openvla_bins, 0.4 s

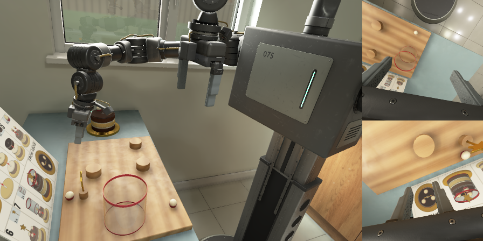R -364 60 796, -29 88 37, 19 43 -88, 37. L 32 -69 532, -12 89 43, 52 43 -74, 110. Base. Camera 615, 12 -89 -43

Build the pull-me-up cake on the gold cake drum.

135 165 68 140 118 99 85 128 128 128 128 128 128 255 128 128 128
